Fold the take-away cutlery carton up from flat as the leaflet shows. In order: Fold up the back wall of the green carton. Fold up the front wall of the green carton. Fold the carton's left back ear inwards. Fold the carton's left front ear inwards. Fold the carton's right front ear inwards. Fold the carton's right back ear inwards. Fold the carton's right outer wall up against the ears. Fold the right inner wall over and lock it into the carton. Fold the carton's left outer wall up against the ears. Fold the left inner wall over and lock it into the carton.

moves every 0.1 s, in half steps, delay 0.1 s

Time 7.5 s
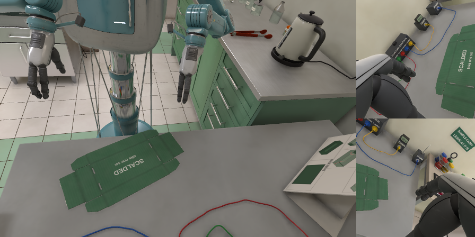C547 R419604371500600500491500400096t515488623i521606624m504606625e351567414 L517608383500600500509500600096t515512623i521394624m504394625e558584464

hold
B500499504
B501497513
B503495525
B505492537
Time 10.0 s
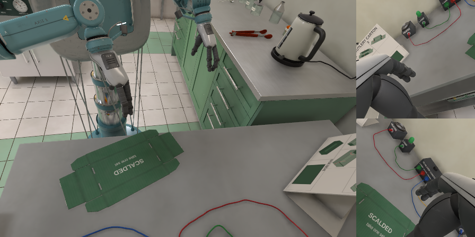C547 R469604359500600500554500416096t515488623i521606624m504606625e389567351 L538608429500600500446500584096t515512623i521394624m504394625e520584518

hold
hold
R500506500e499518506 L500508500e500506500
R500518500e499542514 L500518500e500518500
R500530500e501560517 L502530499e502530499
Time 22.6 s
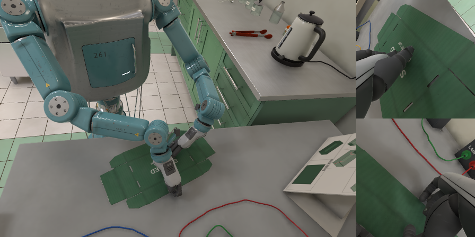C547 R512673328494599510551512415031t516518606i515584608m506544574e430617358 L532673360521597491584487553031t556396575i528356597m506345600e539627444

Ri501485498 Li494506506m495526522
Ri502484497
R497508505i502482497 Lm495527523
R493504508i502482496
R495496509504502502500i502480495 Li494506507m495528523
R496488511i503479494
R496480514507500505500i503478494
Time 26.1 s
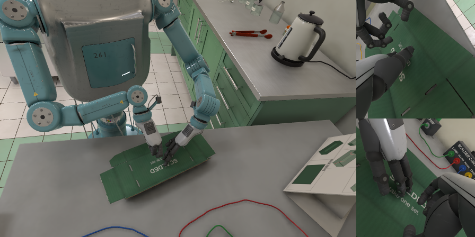C547 R494666360503600496549495413027t516518606i516576607m506543574e411632360 L530672363523597493580485557028t556396575i526359599m503347602e540629447

R486516537488500494500
R494508515 Li507498498m507528522
Lm508528522
Li504499499
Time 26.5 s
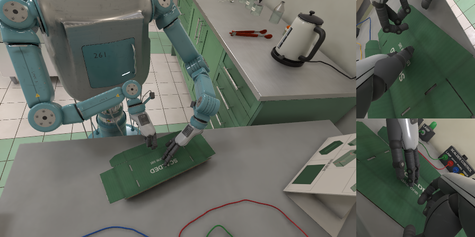C547 R491669367507599489548487413027t516518606i516576607m506543574e410634362 L530672363524597493580485557030t556396575i530356596m503347602e540629447

Li502500500
Li501501501
Lm509529523
R503502500 Li500501501
Li500500499
R503502500 Li499500499
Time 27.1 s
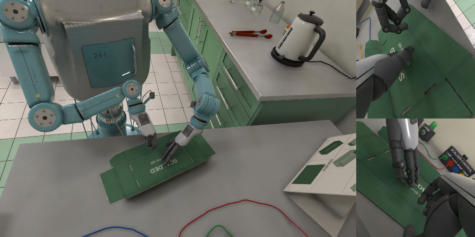C547 R491669367506599489549487413027t516518606i516576607m506543574e410634363 L530672363524597493580485557030t556396575i530356596m503346602e540629447

Li498501501m510529522
hold
Li498501502
R502504499 L507538515i498502502
R502512499 L507540515i498502502m511529522
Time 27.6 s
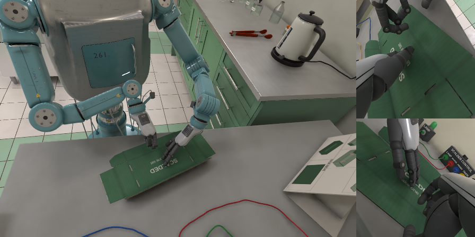C547 R491669367506599489548487413027t516518606i516576607m506543574e410634363 L530672363524597492580485557030t556396575i528356596m503347602e540629447

R502522496 L507544515i498502502
R503526495 L507548515
R503522495 L505548516i498502503
R505514491 L504548520m511529521
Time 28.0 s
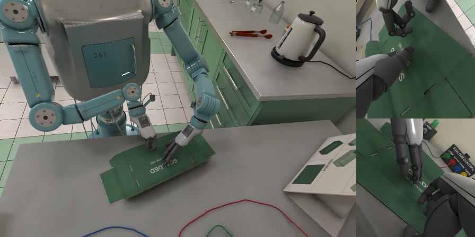C547 R492673367506599489549487414027t516518606i516576607m506543574e410635364 L530673363523597491581486558030t556396575i527356596m503346602e540629448

R509506485 L500546523m512529521
R509504482 L497546528
R510504484 L497546531i500502502
R506504488
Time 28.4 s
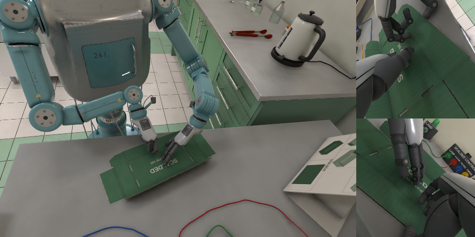C547 R493673365506599490549488414028t515517607i516576607m506543574e410635363 L529673364523597491580487559030t556396575i523356596m499347602e540630450

Rt501501500
L502544522i503502503
Li504503503m517529522
Rt501502499
R504504489 Li505503503m518529522
R506500488t501503499 Li506503503m519529522
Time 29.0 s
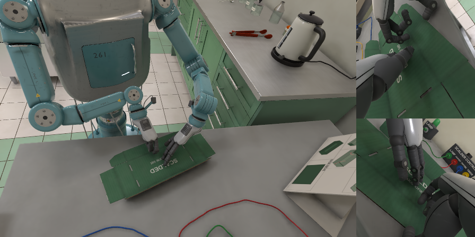C547 R493673365506599490549488414028t516516607i516576607m506543574e410635363 L528673364523597491579486560030t556396575i523356596m499347601e540630450

R507492487
R509482485 Li507503504m520530522
R510470484496500498500t501504498e507486487 Li507504504
R511466481493500495500t500505497e507484484 Li508504504m521530523
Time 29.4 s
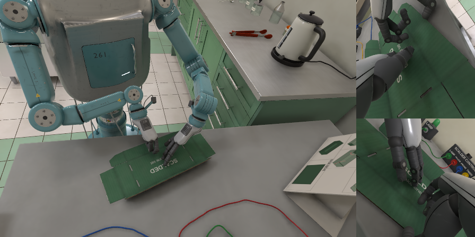C547 R493671364506599489549488414030t516515608i516576607m506543574e411633362 L529673364523597491579486560030t556396575i524356596m499346601e540630450

R516466475493502495500t500506497 L502544519m521531523
R518466468492502496500 L503544516m522531522
R509480482t501507496 L504542512i507504504m522531522
R491504515496502498500 L506542508i506504505
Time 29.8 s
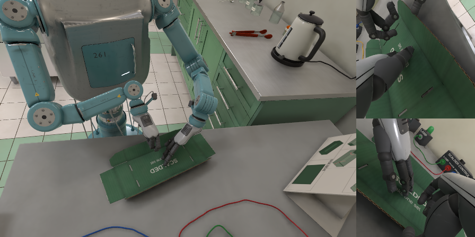C547 R495664361509598485549483414027t516518606i516576607m506544574e412631360 L529673364523597492578486561030t556396575i528357596m503346602e539630449

R483532529 L505542509
R489550519t500498501 Li502503504
R502548496t499496502 Li499502503
R512526477t499496502e501496494 Li499501502
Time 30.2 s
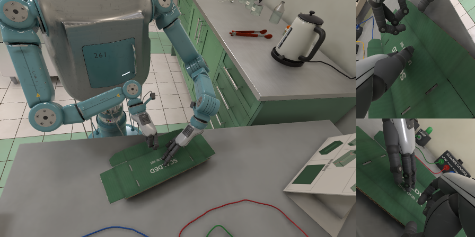C547 R493671365509598484548481414024t517521605i516576607m506544574e410635363 L530672362523597492579487559029t556396575i532357598m508347603e539629448

R517496471t499497501e507484487 Li499502503
R517474471t499498501e510482484 Lm514530520
R517466471 Li499502502m513529520
R518470468 Li498502501
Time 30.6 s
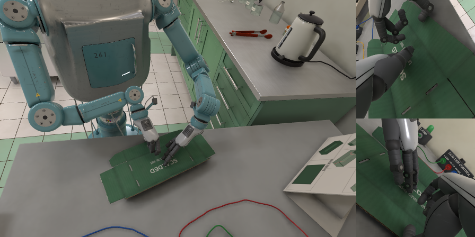C547 R496669360509598484548481414027t516517607i516576607m506544574e412631360 L529672362522597492580487559029t556396575i532358599m508348603e539629448

R516480472t501500500 Li498501501m512528519
R509492485t501501500 Li497501500m512527519
Li497500500m511526519
Li496500499m511526519
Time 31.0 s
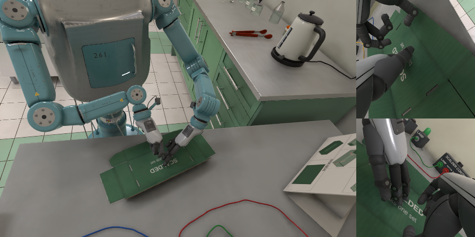C547 R498665356509598484548481414027t516518607i516576607m506544574e413630359 L529672362522597492580487559028t556396575i530358599m507348604e539629448

Li496500498m511526519
R498498504 Li495500498m511525519
R488486523508500504500 Li495499497
R476484543512500506500 Li495499496m511525519
R470514552 Li495498495m512525519
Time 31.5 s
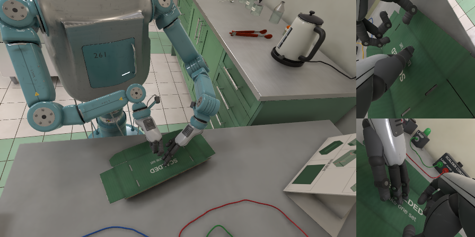C547 R496663359508599487548485414027t516518607i516576607m506544574e413631360 L529673362522597492580487558029t556396575i528357598m505347603e539629448

R473546550503500503500e485522520 Li496498495m512525519
R485538530 Li500499497
R496516508 Li503500501
Li503500502m511525520
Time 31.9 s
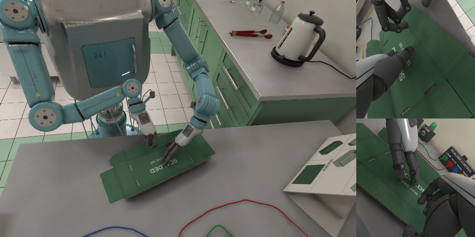C547 R491668368506599489549487414027t516518607i516576607m506544574e411634362 L529673362523597492580486558030t556396575i524355593m505346602e539629448

hold
Li501501502
R502508496 L501542514
R502518496
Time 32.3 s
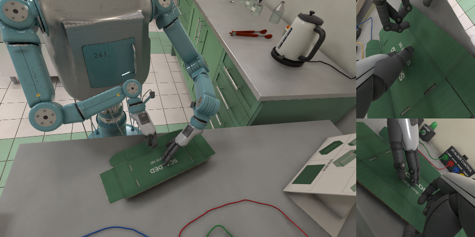C547 R491669368506599489549487414027t516518607i516576607m506544574e411634362 L530673362523597492580486558031t556396575i526355595m505346601e539629448

R503524495 L503544516i500501502
R504524492
R504518489 L501544517i500502502m510526521
R507510487 L499544521i501501501m510527521
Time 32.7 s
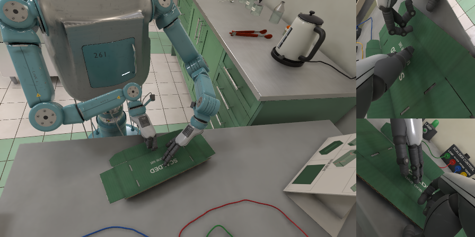C547 R492673367506599489549487414027t516518607i516576607m506544574e410635363 L530673363523597491580486558031t556396575i526355596m505346601e539629448

R510504484 L497544525i501501501
R510504484 L495542529i501502502
R507504487 L494542528
Li502503503m514528522
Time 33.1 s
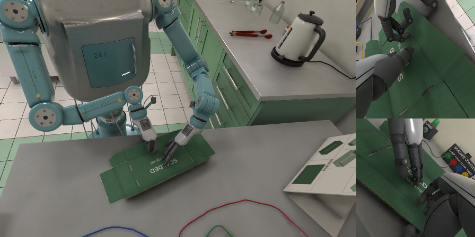C547 R493673364506599489549488413027t516518607i516576607m506544574e410634363 L529673364523597492580486559031t556396575i525355595m502346601e540630450

hold
Li503503503m515528521
hold
R502504496 Li503503503
R502504493 Li502503504m515528521
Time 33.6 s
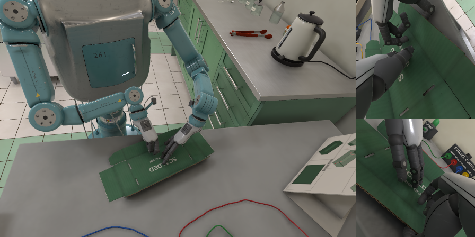C547 R493673364506599489549488413027t516518607i516576607m506544574e410634363 L528673365523597491580486559030t556396575i526356596m503347602e540630450

R504504492 Li502504504m516528521
R504504492
Li502503504
Li502504504
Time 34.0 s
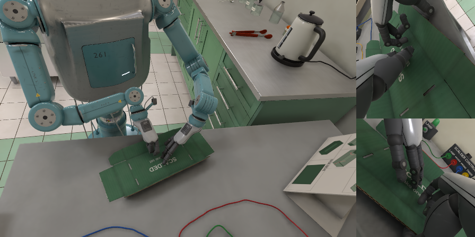C547 R494673363506599489549488413027t516518607i516576607m506544574e411634362 L528673364523597491580487559030t556396575i527356596m503347602e540630450

Li502503504m516528521
hold
R500504500
R498502504499500498500 Lm516528521
R496502508496500498500
R494500512496500498500 Li501503503
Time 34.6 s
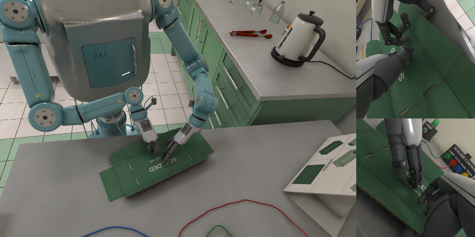C547 R493673364507599488548486414026t516519607i516576607m506544574e410634363 L528673364523597491580487559030t556396575i527356597m504346602e540630450

R493500513496500498500t499499499
R493498513496500498500
R494498512496500498500t499499500 Li501504504
R495498509496500498500t500499500e499500498
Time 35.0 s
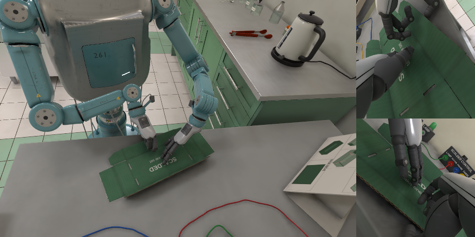C547 R492673367508598485548483414027t516518606i516576607m506544574e409635364 L528673364523597492579487559030t556396575i527356596m504346601e540630450

R500500500
R510500484t501500500 Lm516529522
R516500472
R519498466 Li500503504
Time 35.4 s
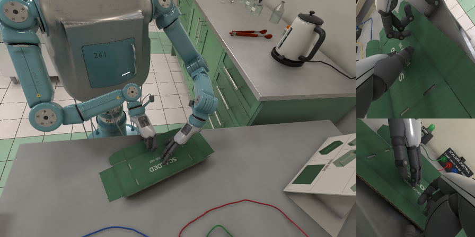C547 R493672365509598484548482414027t516518606i516576607m506544574e410634363 L528673364523597491579487559030t556396575i527357597m504346602e540630450

R518488468
R517472471
R516464469
R518468465t499501500 L502544519
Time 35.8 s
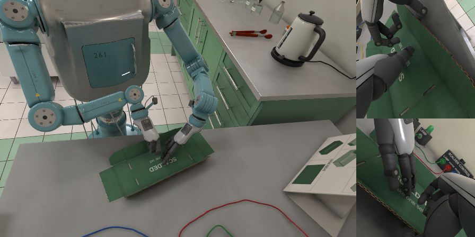C547 R496668359509598484548482414028t517517607i516576607m506544574e412632361 L528673364523597491579487559030t556396575i527356597m504346602e540630450

R517480471e510482484 Li500503503
Rt499502499
Rt499503498 Lm517529521
R502498496
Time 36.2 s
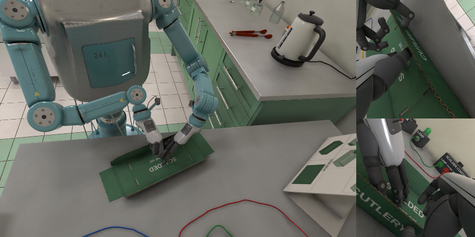C547 R498665356509598484548482414028t516517607i516576607m506544574e413630359 L528673364523597491579487559030t556396575i527356597m504346602e540630450

hold
Li500504504
hold
R499500496502500499500t499498501i499504502 L502542519
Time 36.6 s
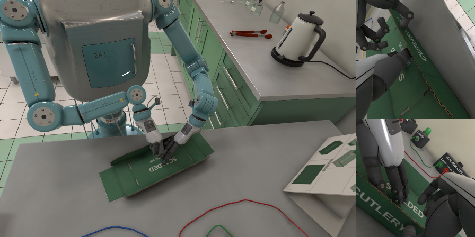C547 R498665356509598484548482414027t516518607i516576607m506544574e413630359 L528673364523597491579487559030t556396575i527357597m504347602e540630450

R488502492509498498500t498492509i499509510 L504538515
R473504486517498499500t497486517i499514518 L505532509
R462508479524498498500t493488516 L505526503
R460508479529498497500t495496509 L505522503i499503504
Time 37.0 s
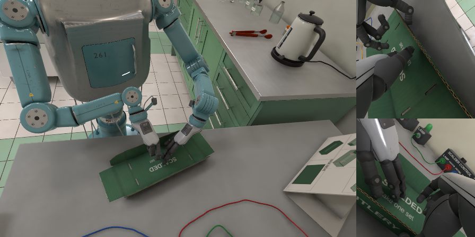C547 R493666354510599494549490413049t514504622i515591624m506544574e406630356 L529672363523597493580485559028t556396575i528358598m508348603e540629448

R464504475532498498500t500503502
R470500473534500498500t503505500 Li499501501m512527518
R475498472536502497500t505504499 Li499500500m511526517
R477498472534502498500t505501499e465484482 Li498500500m511525517
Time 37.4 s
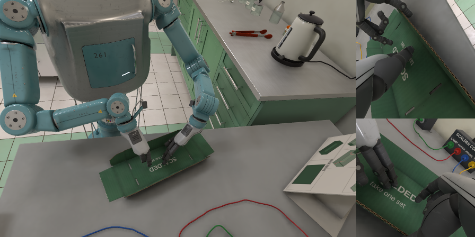C547 R487666350512598518549510413047t515505624i515590626m506544574e397629353 L529671363524597494580484558027t556396575i527360600m510349605e540628447

R481498474530502499500 L506532513i499498498m510524517
R484500477526502500500t502500500
R486502480521502501500 Li500498497m509524517
R489504483518502501500t499500500 Li500498498m508523517
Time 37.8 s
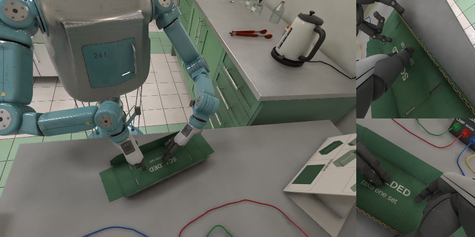C547 R483665346513593536548526416049t520504624i515590626m506544574e392626350 L529671363525597494580483558028t556396575i526358599m510349604e540628447

R494504489511502501500 Lm508522517
R498508494 Li501499499m507522517
R499514496501500502500 Lm507521516
R500516497t498501501 Lm506521516
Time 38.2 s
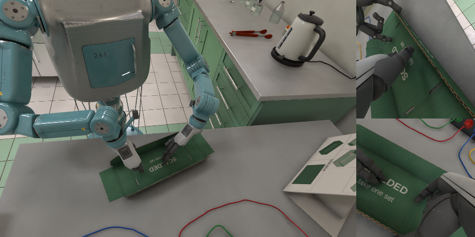C547 R482666345513591540547530417049t520503624i515590626m506544574e392626350 L529671363525597494580483558029t556396575i527357597m509348603e540628447

R499516498t497502501i500501500 Lm506520516
Lm505520516
R500514500i500503499 Lm505520516
Lm504520516
Rt498504500 Lm504519516
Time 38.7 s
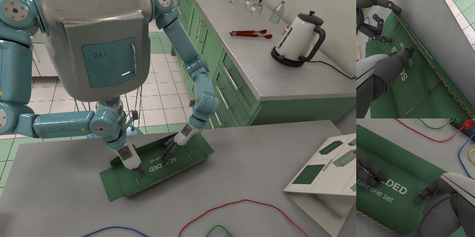C547 R482666345514591539547529417050t518502624i516589625m506544574e391626350 L529671363525597494580483557029t556396575i527357597m507348603e540628447

R500516500i499504500 L506526508516504485500m504519516
R500520500t498504500 L505518503514506486500m504519516
R500524500i499505500 L506504498514508486500m504518516
R498528501 L506488495514508486500
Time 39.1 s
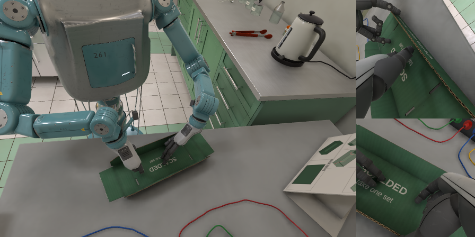C547 R483666345514591539547528416048t517503624i515587625m506544574e391626351 L529670362526596494582481555028t556396575i527357597m506350606e540627445

R497528503i499508500 L506466498513506487500m504515513
L507440499m503515512
Rt499504501i500511499 L507438502506498495500m501508505
Ri500512499 L509456505506488501500m496489491
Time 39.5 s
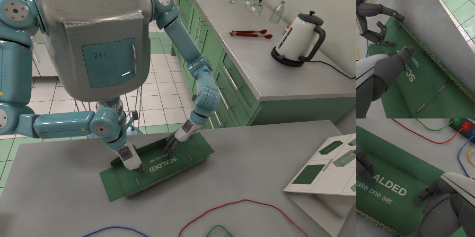C547 R483666344515591538548527416047t517503624i515586626m506544574e391627351 L530660363530595498582475552020t556396575i527357597m510366619e542623442

Ri500513499 L516476513505478503500m495484487
Ri499514498 L524482520505470506500
Ri499515498 L529484523505466509500m498492492
Rt500503500 L529482526505464509500m499495494
